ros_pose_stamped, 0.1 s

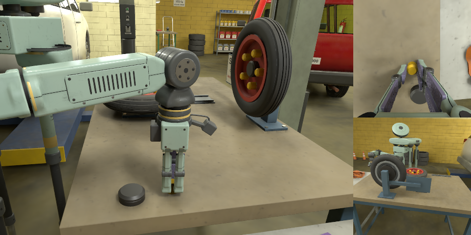R 589 -159 29, 0 0 -100, 19 -98 0, 24. Base. Camera 652 -634 357, -11 93 -35, 99 13 3
pose: {position: {x: 0.5894, y: -0.1590, z: 0.0291}, orientation: {x: -0.995, y: -0.097, z: 0.001, w: 0.002}}
gripper: {position: 0.0242}
base: {forward: 0.0000, left: 0.0000, turn_left: 0.000}

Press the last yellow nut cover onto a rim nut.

pose: {position: {x: 0.5894, y: -0.1590, z: 0.0292}, orientation: {x: -0.995, y: -0.097, z: 0.001, w: 0.002}}
gripper: {position: 0.0132}
base: {forward: -0.0001, left: 0.0001, turn_left: 0.000}
